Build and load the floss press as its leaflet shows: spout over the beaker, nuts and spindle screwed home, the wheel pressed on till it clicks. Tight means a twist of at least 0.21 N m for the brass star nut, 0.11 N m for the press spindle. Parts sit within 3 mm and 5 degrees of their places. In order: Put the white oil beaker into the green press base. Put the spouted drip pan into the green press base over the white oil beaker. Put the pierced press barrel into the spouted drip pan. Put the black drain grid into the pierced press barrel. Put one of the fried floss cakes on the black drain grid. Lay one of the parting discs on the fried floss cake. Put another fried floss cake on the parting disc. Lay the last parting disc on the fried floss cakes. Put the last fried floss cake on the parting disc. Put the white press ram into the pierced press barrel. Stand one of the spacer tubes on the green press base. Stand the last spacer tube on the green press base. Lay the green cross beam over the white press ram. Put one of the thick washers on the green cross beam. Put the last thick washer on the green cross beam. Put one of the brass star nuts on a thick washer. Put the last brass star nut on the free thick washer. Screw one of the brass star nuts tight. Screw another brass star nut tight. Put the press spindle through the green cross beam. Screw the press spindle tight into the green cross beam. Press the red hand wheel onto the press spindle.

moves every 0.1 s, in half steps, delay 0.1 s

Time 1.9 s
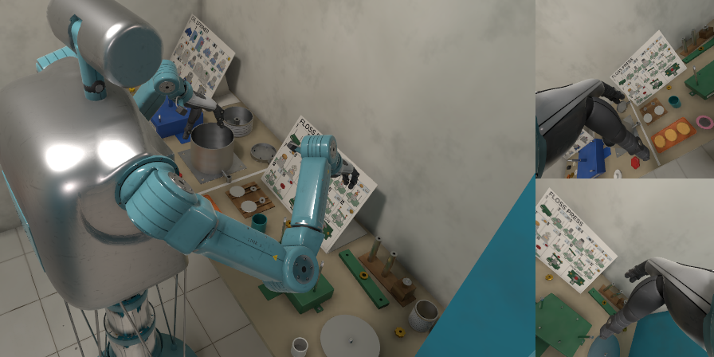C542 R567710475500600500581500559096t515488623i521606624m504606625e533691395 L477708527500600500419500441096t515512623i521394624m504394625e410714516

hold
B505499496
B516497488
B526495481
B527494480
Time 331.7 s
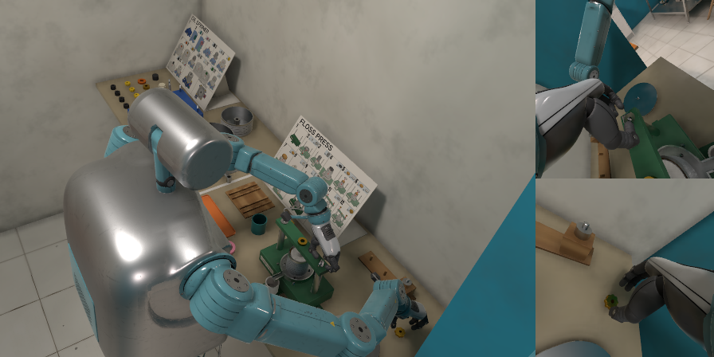C542 R633800431500600500599500510044t515517624i524576625m507577625e567723375 L568765455500600500439500579018t517476607i517430607m506457574e494716513

L500494500
L501492502
L501488502
L500486500
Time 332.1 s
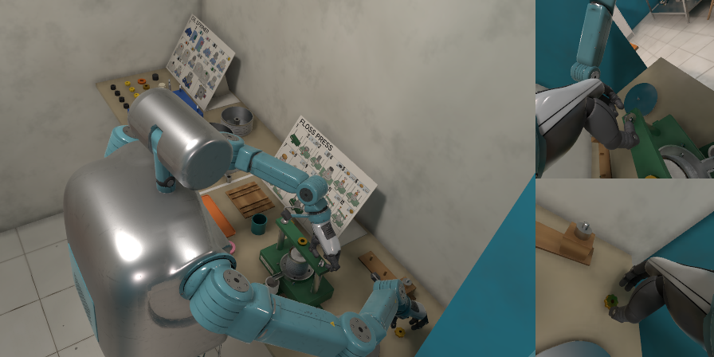C542 R633800431500600500599500510044t515517624i524576625m507577625e567723375 L568764456500600500439500579018t517476607i517430607m506457574e494715514

L499482498
L500482500
L500482500
L500482500
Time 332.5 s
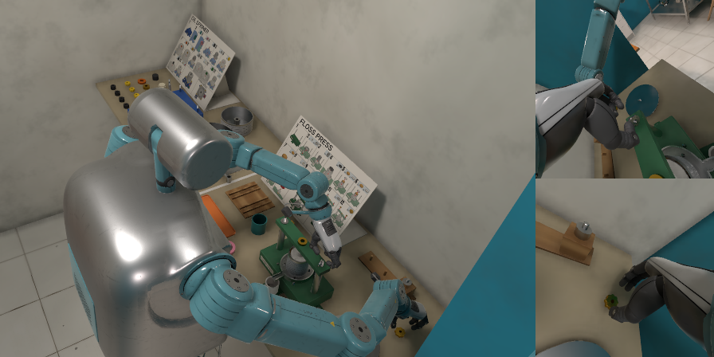C542 R633800431500600500599500510044t515517624i524576625m507577625e567723375 L568760456500600500439500579018t517476607i517430607m506457574e494714514

L500484500
L500488500
L500492500
L500496500
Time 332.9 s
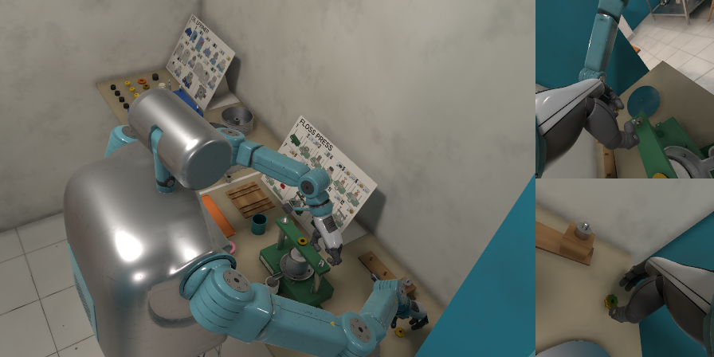C542 R633800431500600500599500510044t515517624i524576625m507577625e567723375 L568757456500600500439500579018t517476607i517430607m506457574e495712515

L500498500
hold
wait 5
L495506502
L491512504
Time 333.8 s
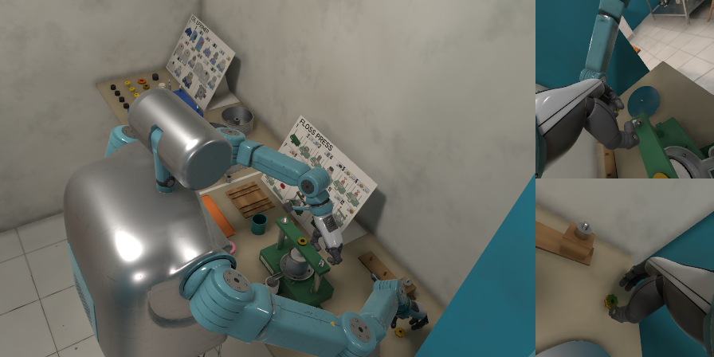C542 R633800431500600500599500510044t515517624i524576625m507577625e567723375 L568756456500600500439500579018t517476607i517430607m506457574e495712515

L487516506
L487518506
L491520504
L496522502
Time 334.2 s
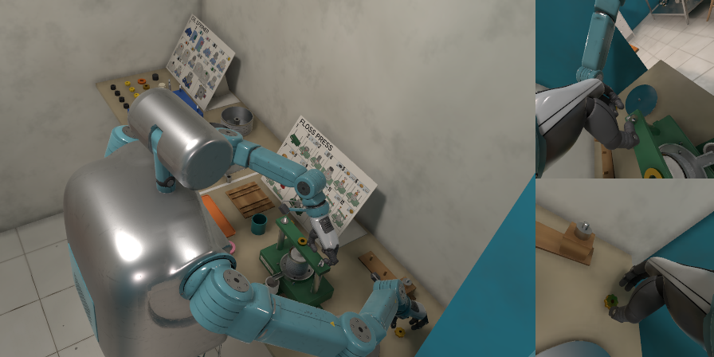C542 R633800431500600500599500510044t515517624i524576625m507577625e567723375 L565759457500600500439500579018t517476607i517430607m506457574e493714516

L499518503
L501512502
L499504503
hold
